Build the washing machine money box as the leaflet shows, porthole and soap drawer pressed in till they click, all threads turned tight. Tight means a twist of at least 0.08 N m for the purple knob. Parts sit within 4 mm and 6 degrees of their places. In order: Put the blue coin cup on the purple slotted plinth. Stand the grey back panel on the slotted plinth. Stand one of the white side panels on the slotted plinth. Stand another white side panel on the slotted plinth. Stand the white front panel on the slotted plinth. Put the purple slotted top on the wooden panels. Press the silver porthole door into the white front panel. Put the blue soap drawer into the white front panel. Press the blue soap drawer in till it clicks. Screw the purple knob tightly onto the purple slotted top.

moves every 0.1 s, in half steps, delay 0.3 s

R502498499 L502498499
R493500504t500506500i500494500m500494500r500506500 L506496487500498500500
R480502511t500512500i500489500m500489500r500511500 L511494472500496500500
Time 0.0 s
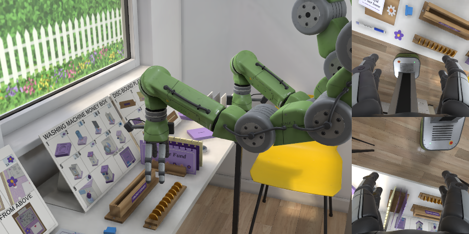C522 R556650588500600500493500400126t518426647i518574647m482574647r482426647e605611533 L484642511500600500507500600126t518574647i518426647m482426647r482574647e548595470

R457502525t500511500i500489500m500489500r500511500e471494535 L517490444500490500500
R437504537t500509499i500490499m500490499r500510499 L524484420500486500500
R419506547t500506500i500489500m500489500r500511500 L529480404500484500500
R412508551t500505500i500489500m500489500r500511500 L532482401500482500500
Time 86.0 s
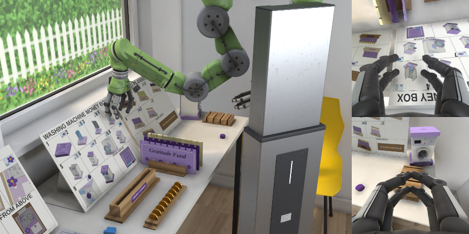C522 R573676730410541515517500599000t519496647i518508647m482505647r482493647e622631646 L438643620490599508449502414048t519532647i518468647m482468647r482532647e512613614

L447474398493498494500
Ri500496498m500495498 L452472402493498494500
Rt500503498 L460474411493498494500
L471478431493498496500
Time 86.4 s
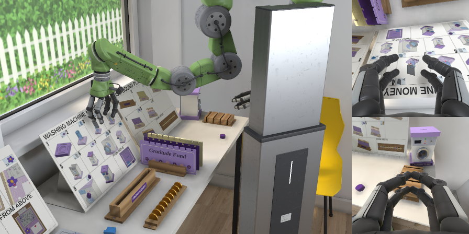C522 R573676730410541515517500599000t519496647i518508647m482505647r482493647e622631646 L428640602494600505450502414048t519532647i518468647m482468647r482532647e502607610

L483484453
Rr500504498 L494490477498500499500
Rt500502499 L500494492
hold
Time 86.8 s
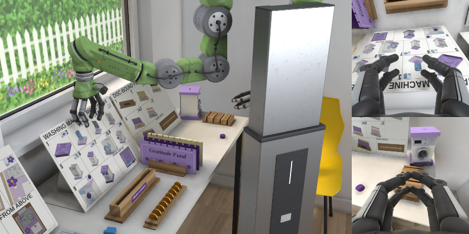C522 R573676730410541515517500599000t519496646i518508646m482505647r482493647e622631646 L419635585500600502451501413048t519532647i518468647m482468647r482532647e490598603

R502500501
Rm500496498
hold
R502498499r500504498 L502498501
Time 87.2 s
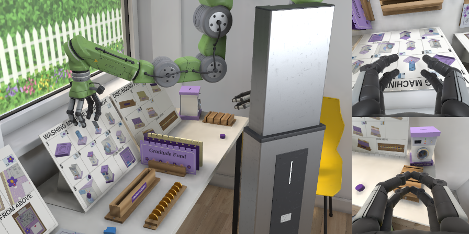C522 R573676730410541515517500599000t519495646i518508646m482505647r482492647e622631646 L419634582500600501451501413048t519532647i518468647m482468647r482532647e488597602

R505498497 L501500502
hold
R504500499m500496498
hold
hold
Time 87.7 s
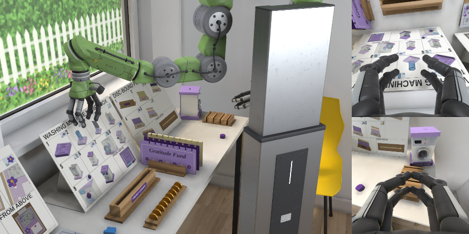C522 R573676730410541515517500599000t519495646i518508646m482505647r482492646e622631646 L418635582500600501451501413048t519532647i518468647m482468647r482532647e488597602

B500500502
Rm500496498 B500501512
B499503527
L502498499 B498504542
Rr500503498 L501500496500500500500 B497505555
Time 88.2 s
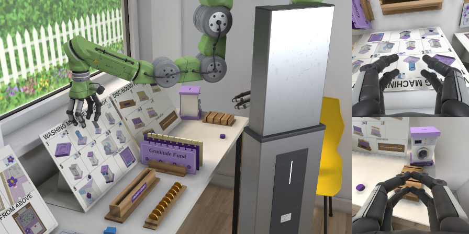C522 R572676730410541514516500599000t519495646i518508646m482505646r482493646e622631646 L419634581500600501452501412048t519532647i518468647m482468647r482532647e488597601

L501500496 B497506565
B497507573
B497507576
Rm500497498 B497507577
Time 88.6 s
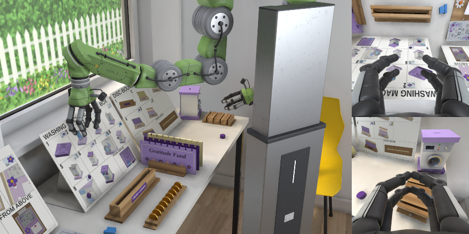C522 R557676726409541503503500600000t519495646i518508646m482505646r482492646e617631649 L423634559500600500463500407048t519532647i518468647m482468647r482532647e489597590

Ri500497498 B497507574
B497507568
B497506558
B498504546
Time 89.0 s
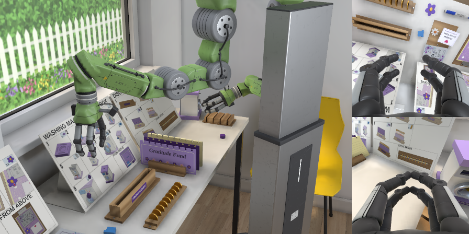C522 R531676715410541483482500598000t519495646i518508646m482505646r482492646e607631653 L436634523500600501483501401048t519532647i518468647m482468647r482532647e494597568

B499503532
Ri500496499 B499502516
hold
hold
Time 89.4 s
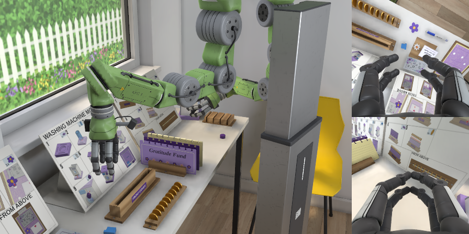C522 R515675703414541470467500594000t519496646i518509646m482505646r482492646e599631654 L451635499500600501499501400048t519532647i518468647m482468647r482532647e502597552

hold
hold
hold
L502508501500508500500
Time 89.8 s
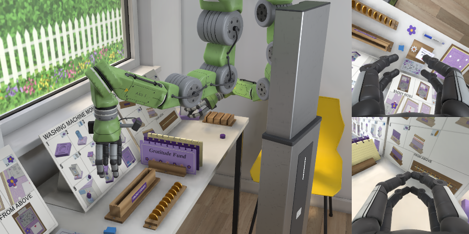C522 R513676702415541468465500594000t519495646i518508646m482505646r482492646e597631654 L452634497500600500501500400048t519532647i518468647m482468647r482532647e503597549

L499520504500518500500e501506504
L498536508500532500500e504512507
L495550509499546502500e507520511
Re500502500 L493564508499558502500e505532512
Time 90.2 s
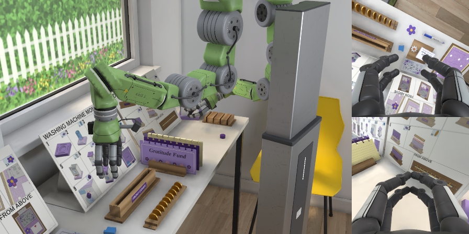C522 R513676702415541468465500594000t519495646i518508646m482505646r482492646e597631654 L452636497500600501495501400048t519532647i518468647m482468647r482532647e503598549

L491572510498564501500
L493578510498568501500
L493578510498570501500
L493578510499570502500
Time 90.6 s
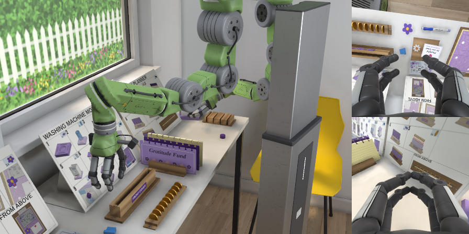C522 R513676702415541468465500594000t519495646i518508646m482505646r482492646e597631654 L451647498500600501463501407048t519532647i518468647m482468647r482532647e504601551

L490578512499568502500
L490578512498568501500
L492578512498570501500
L493578510498570501500
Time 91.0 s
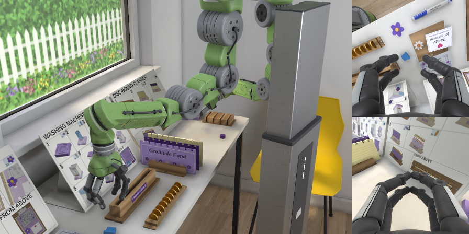C522 R513676702415541468465500594000t519495646i518508646m482505646r482492646e597631654 L448664500500600500423500436048t519532647i518468647m482468647r482532647e504608553

L491576510498568501500
L491568508498560501500
L493556508499552502500
L496538505499538502500
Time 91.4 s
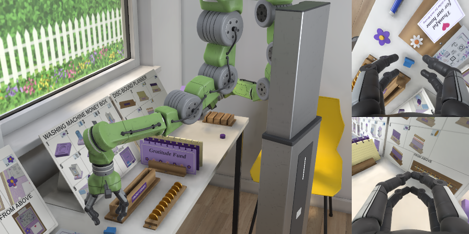C522 R513676702415541468465500594000t519495646i518508646m482505646r482492646e597631654 L446682503500600500401500486048t519532647i518468647m482468647r482532647e503613554

L501524504499524502500
L501510502
L504504501499504502500
hold
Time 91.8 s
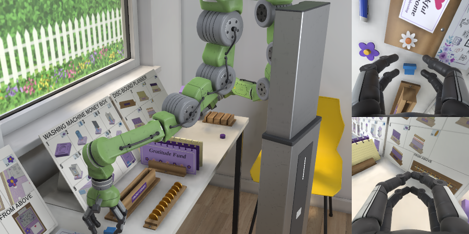C522 R513676702415541468465500594000t519495646i518508646m482505646r482492646e597631654 L444691504500600500401500513048t519532647i518468647m482468647r482532647e502615553

hold
hold
hold
hold
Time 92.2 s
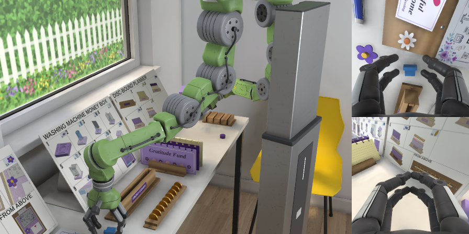C522 R513676702415541468465500594000t519495646i518508646m482505646r482492646e597631654 L444692504499600499401499516048t519532647i518468647m482468647r482532647e503616554

L502496501
hold
Rt500502499
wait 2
L502506499498500499500
L502514499
L502520499
L502518499500498500500
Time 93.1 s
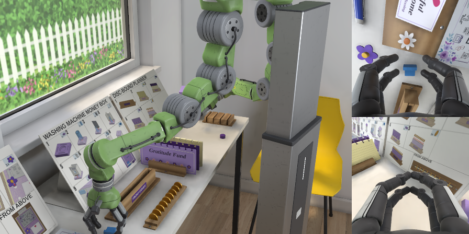C522 R513676702415541468465500594000t519495646i518508646m482505646r482492646e597631654 L444692504499600499401499516048t519532647i518468647m482468647r482532647e503616554

L502516499
L502508501
L502504501
hold
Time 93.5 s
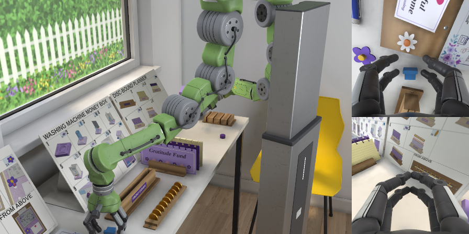C522 R513676702415541468465500594000t519495646i518508646m482505646r482492646e597631654 L445696503500600499401500515048t519532647i518468647m482468647r482532647e502616553

hold
hold
Lm500512501r500488501
Lm500510502r500490502
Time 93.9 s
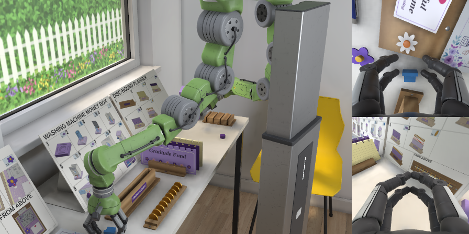C522 R513676702415541468465500594000t519495646i518508646m482505646r482492646e597631654 L444697503500600499401500515048t518532646i518468647m482468647r482532647e502617553

Lm500510501r500490501
Lm500512500r500488500
Lm500513499r500487499
Lm500514498r500486498
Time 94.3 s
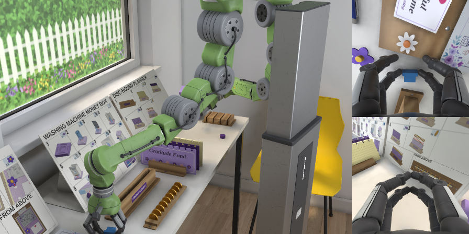C522 R513676702415541468465500594000t519495646i518508646m482505646r482492646e597631654 L444697503499600499401500515048t519532646i518468647m482475649r482525649e502617553

Lm500515497r500486497
Rm500496499
hold
Rr500504499 Lm500514497
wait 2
L503488503499498498500
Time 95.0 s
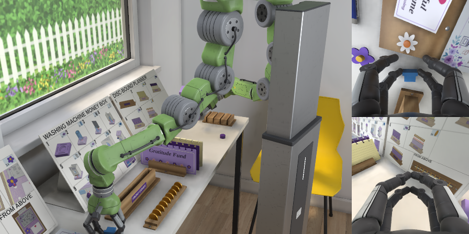C522 R513676702415541468465500594000t519495646i518508646m482505646r482492646e597631654 L444697503500600499401500515048t519532646i518468647m482476650r482523650e502616553

Rm500496498 L502472507499494498500
L499454518501486496500
L500446535504476493500
L502444561505468491500
L502446584503462490500
L503452601502462492500
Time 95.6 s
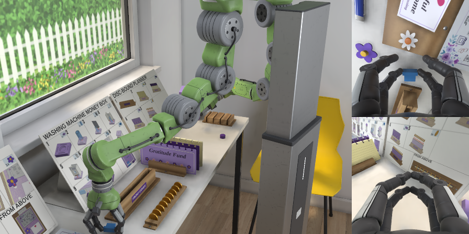C522 R513676702415541468465500594000t519495646i518508646m482505646r482492646e597631654 L444691506502600499400502508048t519532646i518468647m482476651r482523650e502615555

L505456608502462492500
L508462611502464492500
L508466611502464492500
L510472614502466494500
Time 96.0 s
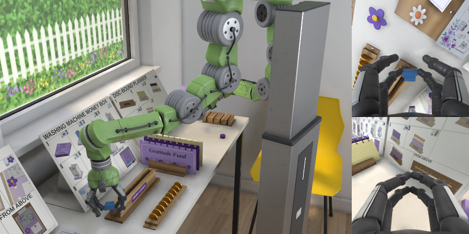C522 R513676702415541468465500594000t519495646i518508646m482505646r482492646e597631654 L445681520506600501401507486048t519532646i518468647m482476651r482523650e505615562

L512474614502466494500
L515478615502466494500
L517480616502466494500
L520482615499468496500
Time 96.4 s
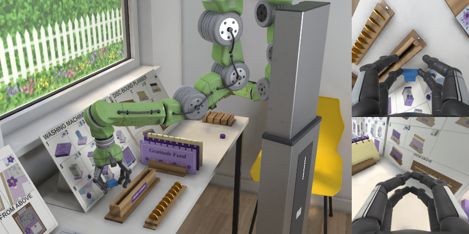C522 R513676702415541468465500594000t519495646i518508646m482505646r482492646e597631654 L446674546510599504409511459048t519532646i518468647m482476651r482523650e512616573

Rr500503499 L520482615499468496500
Rm500497499 L522484615499468496500
L524486614499468496500
Rm500497498r500503498 L526488614499468498500
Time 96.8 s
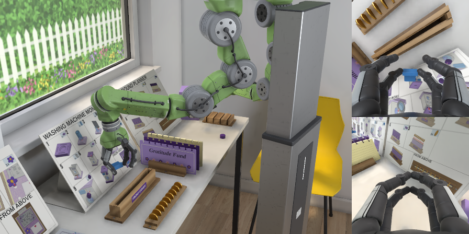C522 R513676702415541468465500594000t519495646i518508646m482505646r482492646e597631654 L449670567512599505420512441048t519532646i518468647m482476651r482523650e517617578

L529490613499468498500
L530492614499468498500e512504514
Rr500503499 L533492612499468498500e509500513
L535492613499466498500
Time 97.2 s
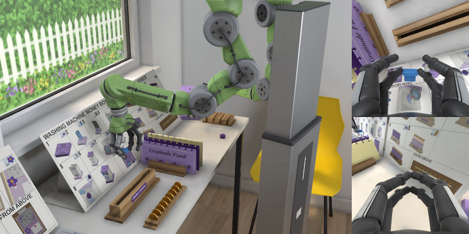C522 R513676702415541468465500594000t519495646i518508646m482505646r482492646e597631654 L454667593512599505438512423048t519532646i518468647m482476651r482523650e522619582

L537492612498466499500
L539492612498466499500e499506518
L542494611498468499500e496502522
L544496609498466499500
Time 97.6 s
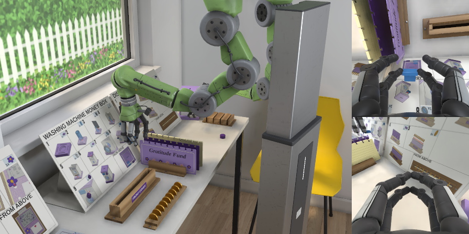C522 R513676702415541468465500594000t519495646i518508646m482505646r482492646e597631654 L459666613512599505454510412048t519532646i518468647m482476651r482523650e523619585

L545496608498466501500
L547494606497466503500
L551494607495466503500
L554494606495464503500
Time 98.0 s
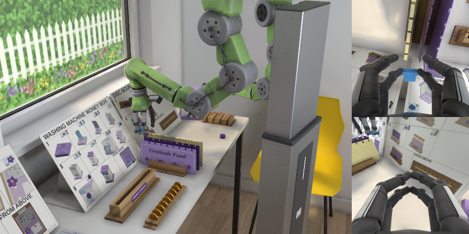C522 R513676702415541468465500594000t519495646i518508646m482505646r482492646e597631654 L468665638510599504479507402048t519532646i518468647m482476651r482523650e521621591

L554494604497464503500
L557494601498464506500
L560494600498466506500
L558494593498468506500
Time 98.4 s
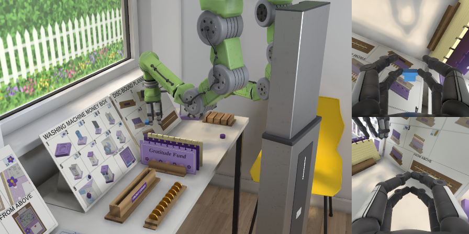C522 R513676702415541468465500594000t519495646i518508646m482505646r482492646e597631654 L477664657507600502501502400048t519532646i518468647m482476651r482523650e520623599

Rr500504499 L553494581498472506500
L540496560499478504500
Rm500496499 L528496540499486502500
L515498519
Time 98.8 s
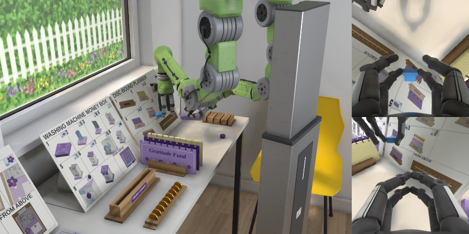C522 R513676702415541468465500594000t519495646i518508646m482505646r482492646e597631654 L489663680502600500527499404048t519532646i518468647m482476651r482523650e520622614

L505498504502498501500
L501498498
hold
hold
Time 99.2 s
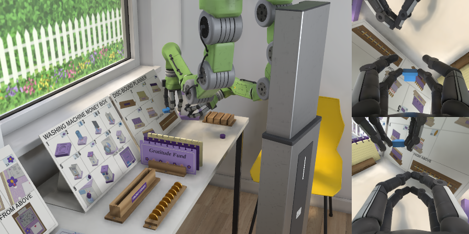C522 R513676703415541468465500594000t519495646i518508646m482505646r482493646e597631654 L494663687501600499535499406048t519532646i518468647m482476651r482523650e520621618

B500499492
B501498479
B501497463
B501495449
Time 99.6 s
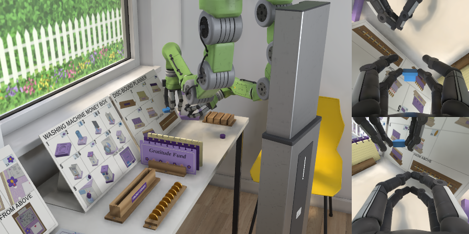C522 R513676702415541468465500594000t519495646i518508646m482505646r482492646e598631654 L494663687501600499535499406048t519532646i518468647m482476651r482523650e520621619

B501494438
B502493430
B502493425
B502492423
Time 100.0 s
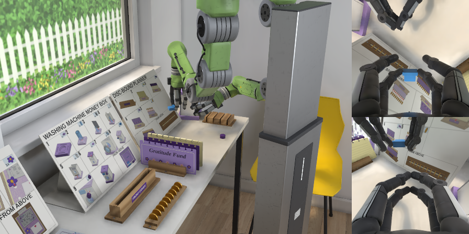C522 R525676711411541478476500597000t519495646i518508646m482505646r482492646e604631653 L505663698501600500524499403048t519532646i518468647m482476651r482523650e523621628

B502493426
B502494432
B501495441
B501495453
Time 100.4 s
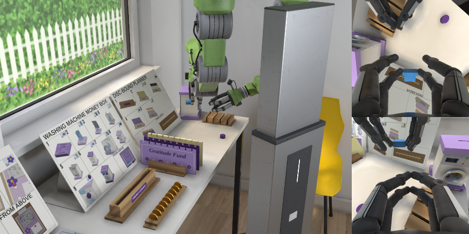C522 R550676723409541498497500600000t519495646i518508646m482505646r482492646e615631650 L527663715500600499503499400048t519532646i518468647m482476651r482523650e530621643

B501497468
B501498484
L497500497
hold
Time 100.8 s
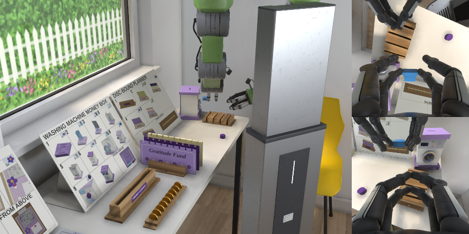C522 R568676728409541511512500599000t519495646i518508646m482505646r482492646e620631647 L544663724500600499489499401048t519532646i518468647m482476651r482523650e536621650

hold
hold
hold
L497502510
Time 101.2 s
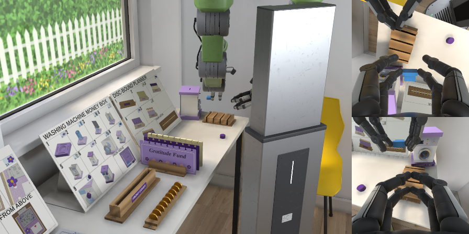C522 R571676729410541513515500599000t519495646i518508646m482505646r482492646e622631646 L548663725500600499486499401048t519532646i518468647m482476651r482523650e537622652

L491506524
L481512542
Rr500503499 L476518558500502500500
L475520563
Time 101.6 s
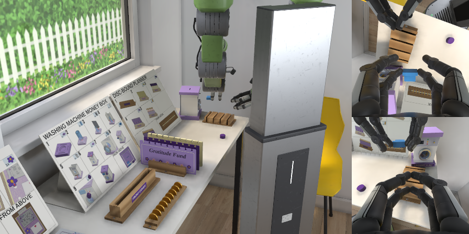C522 R572676729410541513515500599000t519495646i518508646m482505646r482492646e622631646 L547664726500600499486499401048t519532646i518468647m482476651r482523650e537621654

Rm500497498r500503498 L475518561
L482512547
L489506530504502499500
Rr500503499 L494502513
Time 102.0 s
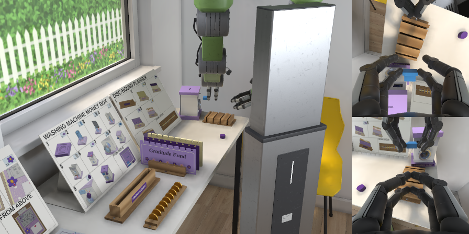C522 R571676729410541513515500599000t519495646i518508646m482505646r482492646e622631646 L542668738500600498485498401048t519532646i518468647m482476651r482523650e536617665

L496500501502500501500
hold
hold
hold
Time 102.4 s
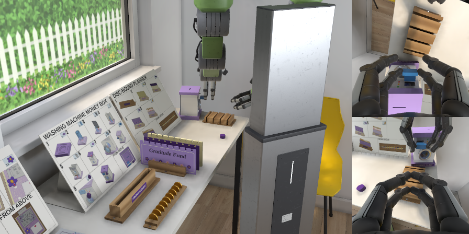C522 R572676729410541513515500599000t519495646i518508646m482505646r482492645e622631646 L541669744500600499484499401048t519532646i518468647m482476651r482523650e535615668

hold
L499500498
hold
hold
L499498498
